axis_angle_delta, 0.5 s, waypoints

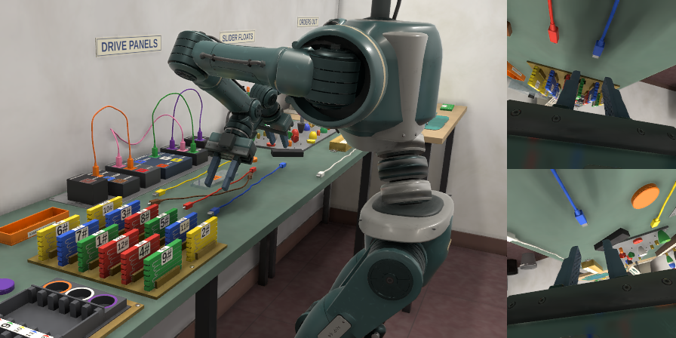R 386 -370 884, 1 -65 -76, 99 -9 9, 34. L 360 63 873, 1 67 -74, -100 -4 -5, 34. Base. Camera -257 1203 1282, 40 -87 -28, -90 -43 4

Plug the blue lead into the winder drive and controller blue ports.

right position: -0.5 -1.0 -4.2; rotation: -0.57 0.57 0.60 8.4
left position: -0.2 -0.1 -2.7; rotation: 0.58 0.61 -0.54 4.3
base: 0.0 0.0 0.0
